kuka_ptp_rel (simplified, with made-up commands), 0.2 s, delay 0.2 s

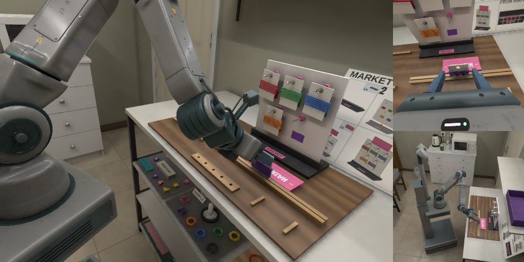R joints 5 38 -61 135 -56 -61 48, 413 -364 104, 73 -33 -60, -41 -91 -1, 66. Torso joints 457. Base. Camera -79 -477 409, 76 45 -47, 53 -85 5

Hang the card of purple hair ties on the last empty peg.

PTP_REL {A1 1.89, A2 2.68, A3 2.70, A4 -2.00, A5 2.99, A6 -1.87, A7 -0.61}
